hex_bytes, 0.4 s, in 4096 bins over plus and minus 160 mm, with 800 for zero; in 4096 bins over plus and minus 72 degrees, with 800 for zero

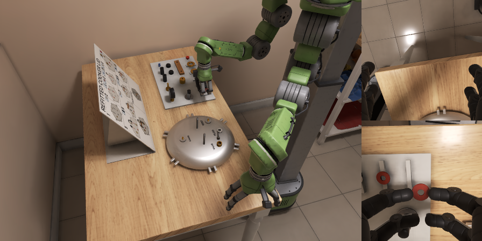R 85 900 1077, -1 100 0, 26 0 -96, 18, tips 18 -18 131, 18 16 131, -18 12 128, -18 -11 129. L 195 792 419, 0 100 1, -100 0 -7, 126, tips 18 74 147, 18 -74 147, -18 -74 147, -18 74 147. Base. Camera 1730, -2 72 70, 100 3 0

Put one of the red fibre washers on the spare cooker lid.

699C8A533800800800F96800800800800800800800800800800800800800800800800800800000800800800800800800800800800800800800800800800
